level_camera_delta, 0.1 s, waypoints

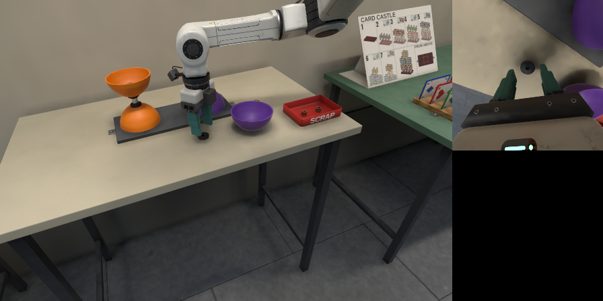R -88 416 661, 0 100 0, 47 0 88, 50. Base. Camera 461, -3 61 79, 100 5 0

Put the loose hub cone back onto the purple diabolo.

R500530500499500500500 B500500500
